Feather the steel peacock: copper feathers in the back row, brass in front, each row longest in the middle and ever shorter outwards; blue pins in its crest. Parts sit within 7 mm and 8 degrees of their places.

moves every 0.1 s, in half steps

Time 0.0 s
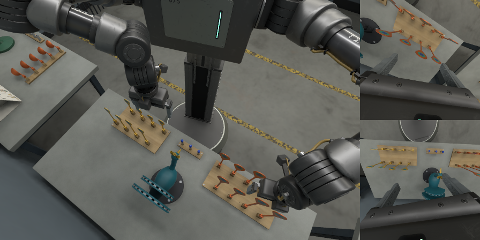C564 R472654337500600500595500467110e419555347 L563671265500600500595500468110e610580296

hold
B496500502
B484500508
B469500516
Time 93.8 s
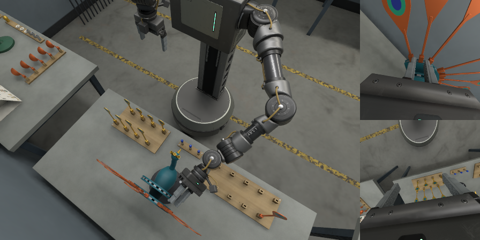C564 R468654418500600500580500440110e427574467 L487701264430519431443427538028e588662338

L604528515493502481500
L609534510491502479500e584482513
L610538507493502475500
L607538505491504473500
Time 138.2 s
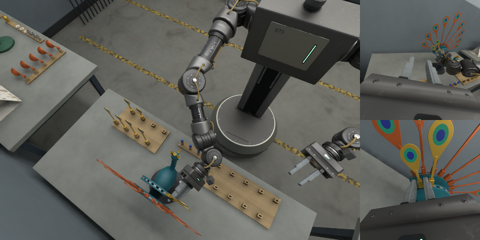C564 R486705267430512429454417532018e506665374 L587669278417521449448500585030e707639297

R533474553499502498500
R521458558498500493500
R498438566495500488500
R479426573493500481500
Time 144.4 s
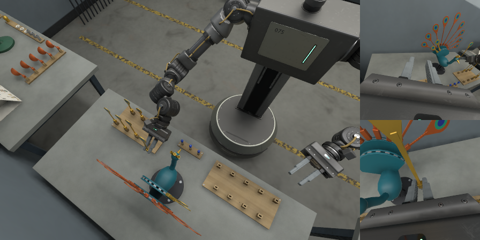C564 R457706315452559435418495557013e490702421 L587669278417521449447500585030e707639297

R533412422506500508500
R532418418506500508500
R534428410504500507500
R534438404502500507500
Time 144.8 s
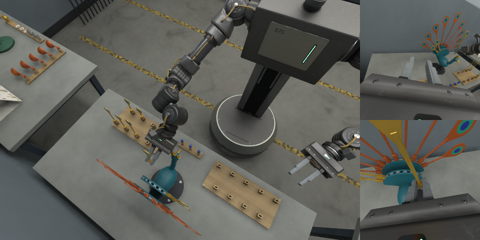C564 R463691298449559437418489556013e493691401 L587669278417521449447500585030e707639297

R534454402
R534470404501500504500
R530488417e527450443
R526498432
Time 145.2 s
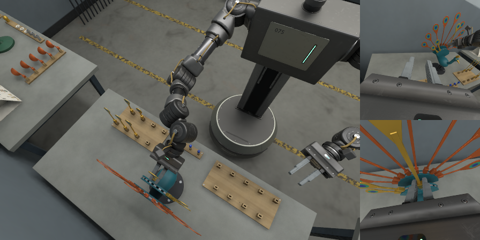C564 R469686280447558438419486556013e496677387 L587669278417521449447500585030e707639297

R517506455
R510506474
R503504488
hold
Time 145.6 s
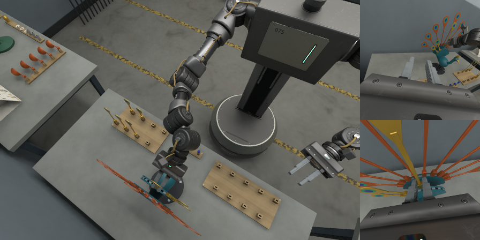C564 R471687275447558438419486556013e499674383 L587669278417521449447500585030e707639297

hold
R502500501
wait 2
R499502502
R499504502502500499500
R499508502
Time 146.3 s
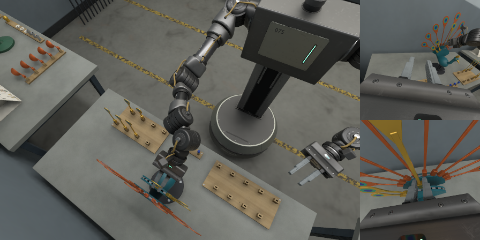C564 R471688275447558438418486556013e499674383 L587669278417520449447500585030e707639297

R499512502
R499518502
R497522503
R497524503
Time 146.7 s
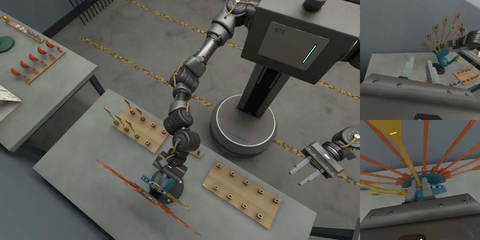C564 R470691275448559438418486556014e499675383 L587669278417520449447500585030e707639297

R497524503
R499516502
R499510502
R499504502
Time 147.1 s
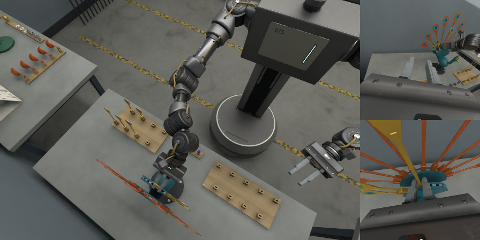C564 R470694276448559439418486556013e499676384 L587669278417521449447500585030e707639297

hold
hold
R500500500500500500510
R500500500500500500505
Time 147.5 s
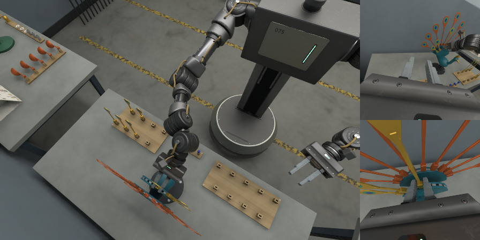C564 R470695276448559438418486556023e499677384 L587669278417520449447500585030e707639297

hold
hold
R501500502
R506494508
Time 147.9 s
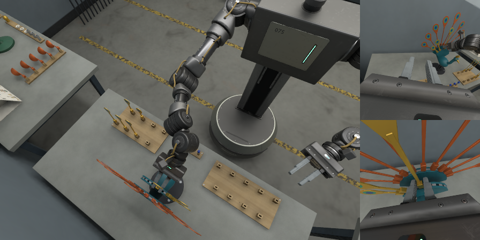C564 R470695276448559438418486556018e499677384 L587669278417520449447500585030e707639297

R512488516
R518478524
R522474533500500500512
R511478549
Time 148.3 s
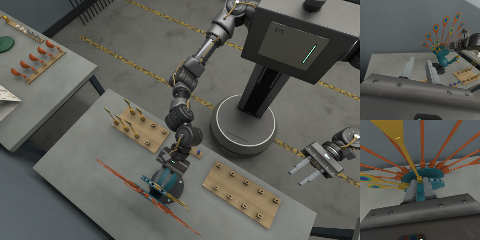C564 R474690281448559438418486556018e498679386 L587669278417520449448500585030e707639297

R498492564498500499500
R478508583496498501500
R466524598496498501500e482574578
R460534605494498500500
